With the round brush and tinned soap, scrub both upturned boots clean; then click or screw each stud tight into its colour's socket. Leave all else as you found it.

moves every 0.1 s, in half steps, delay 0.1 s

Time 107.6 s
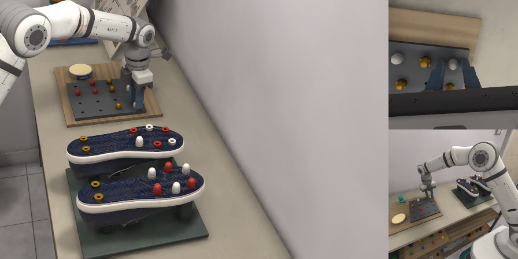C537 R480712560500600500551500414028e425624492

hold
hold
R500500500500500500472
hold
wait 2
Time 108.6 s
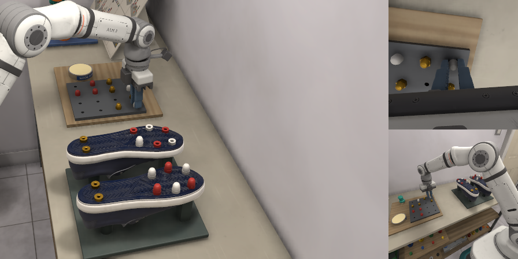C537 R480712560500600500551500414014e425624492

R503458490
R510440471
R519430447
R526432428
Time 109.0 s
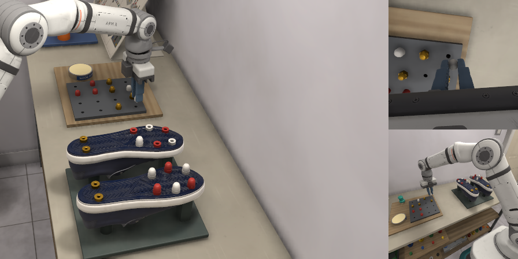C537 R481703557500600500551500414014e424621489

R533438416
R535440410
R535438410
R533438409
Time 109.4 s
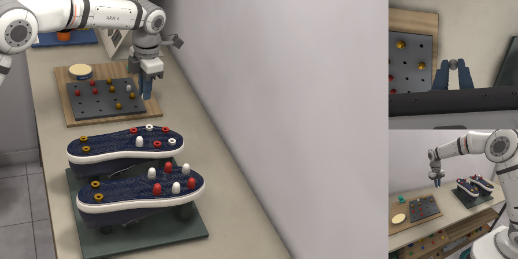C537 R487691540500600500551501414014e422614478

R533440411
R533440409
R533444409
R538454405
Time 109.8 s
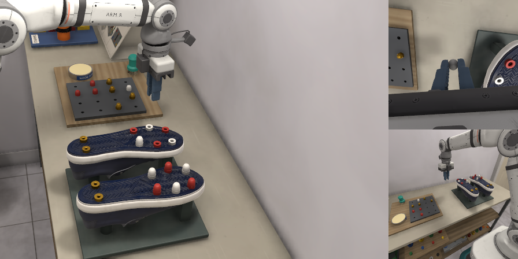C537 R494678522500600500551501414014e421610468

R540468401
R540486397
R539498399
R536506404
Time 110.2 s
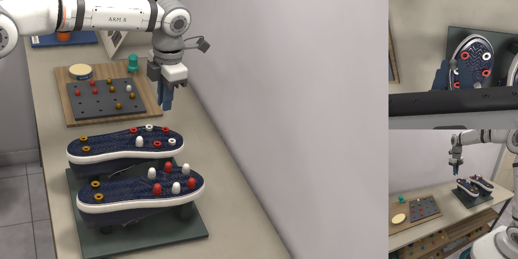C537 R502673502500600501551501414014e420607459

R530512421
R518518449
R510518476
hold
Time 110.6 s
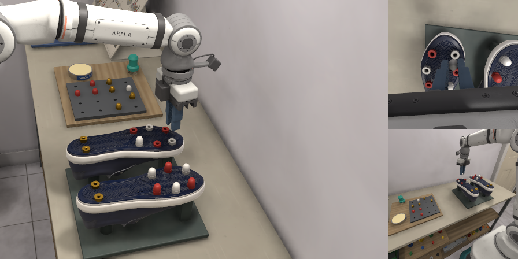C537 R507676488500600500551501414014e421607454

hold
hold
hold
R500514500
R500526500
